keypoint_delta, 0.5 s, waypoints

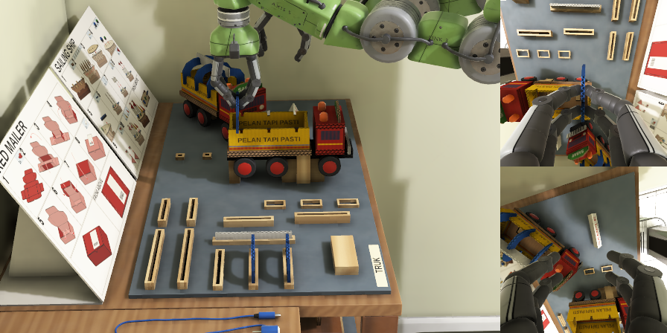R 53 635 1811, -9 100 0, 97 8 -22, 70, tips 19 -43 147, 18 43 147, -18 43 146, -18 -42 147. L -43 619 1499, 0 100 0, -100 0 1, 0, tips 19 6 147, 18 -9 146, -18 -8 147, -18 7 146. Base. Camera 833, -1 46 89, 100 3 0

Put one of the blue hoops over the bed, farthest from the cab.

R500500501496500500504501498t500500500i500500500m500500500r500500500 L507515557500501502500501502t500484492i500522488m500524487r500477488 B500500500
